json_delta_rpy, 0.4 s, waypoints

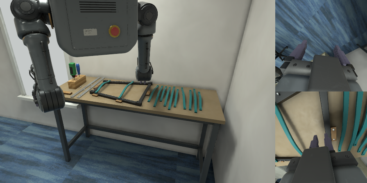R 442 -427 89, 0 0 -100, -62 -79 0, 23. L 259 294 133, 0 0 -100, 0 -100 0, 94. Base. Camera -804 135 641, 84 -34 -42, -38 -93 0

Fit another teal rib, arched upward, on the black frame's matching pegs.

{"right": {"position": {"x": -97.1, "y": -131.4, "z": 0.0}, "rotation": {"roll": 0.0, "pitch": 0.0, "yaw": 0.1}}}
